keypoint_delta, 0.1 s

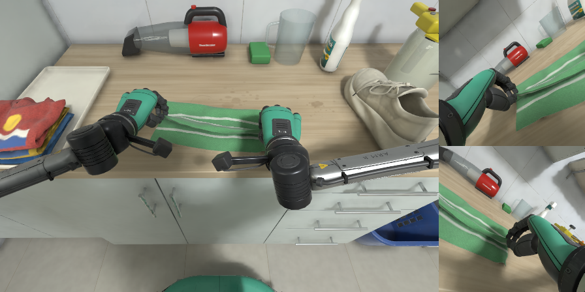R 109 376 331, 6 85 52, 9 -53 84, 0, tips 17 46 122, 23 57 125, 6 55 124, -10 43 56, -22 42 51. L -147 375 381, 10 84 53, -15 53 -83, 0, tips 15 -44 122, 24 -55 125, 5 -54 124, -10 -43 56, -22 -42 51. Base. Head 0 46. Camera 1292, 0 80 60, 100 0 0

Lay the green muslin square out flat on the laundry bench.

R500499501t501510496i498492497m500495498r500500500l500500500 L500500501t502488495i498507498m500505498r499500499l500500500 B500500500
